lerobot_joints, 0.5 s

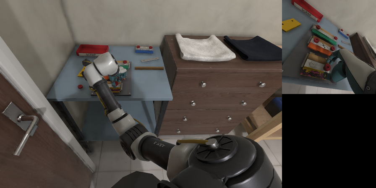R joints 39 0 88 -27 -96 41, 577 -307 58, 1 1 -100, 64 -77 0, 34, tips 14 22 124, 23 71 126, 6 72 125, -10 40 66, -21 39 59. Torso joints 307. Base. Head -39 44. Camera 86 -55 556, 51 -45 -73, -63 -77 4
{"j1.pos": 38.6, "j2.pos": 0.0, "j3.pos": 88.0, "j4.pos": -27.5, "j5.pos": -96.1, "j6.pos": 41.2, "grip.pos": 36, "thumb_x.pos": 14.4, "thumb_y.pos": 22.3, "thumb_z.pos": 124.0, "index_x.pos": 23.2, "index_y.pos": 71.4, "index_z.pos": 125.5, "middle_x.pos": 6.1, "middle_y.pos": 71.5, "middle_z.pos": 125.3, "ring_x.pos": -9.8, "ring_y.pos": 39.9, "ring_z.pos": 65.5, "little_x.pos": -21.1, "little_y.pos": 38.8, "little_z.pos": 59.2, "t1.pos": 307.1, "forward.pos": 0.0, "left.pos": 0.0, "turn_left.pos": 0.0, "pan.pos": -39.4, "tilt.pos": 44.2}

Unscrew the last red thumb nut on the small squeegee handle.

{"j1.pos": 53.1, "j2.pos": -3.2, "j3.pos": 58.5, "j4.pos": -41.6, "j5.pos": -112.8, "j6.pos": 89.9, "grip.pos": 25, "thumb_x.pos": 15.2, "thumb_y.pos": 26.7, "thumb_z.pos": 123.6, "index_x.pos": 23.8, "index_y.pos": 63.6, "index_z.pos": 125.3, "middle_x.pos": 6.1, "middle_y.pos": 64.8, "middle_z.pos": 125.0, "ring_x.pos": -9.8, "ring_y.pos": 39.6, "ring_z.pos": 65.6, "little_x.pos": -21.0, "little_y.pos": 38.8, "little_z.pos": 58.4, "t1.pos": 307.2, "forward.pos": 0.1, "left.pos": 0.0, "turn_left.pos": 0.0, "pan.pos": -39.3, "tilt.pos": 44.2}
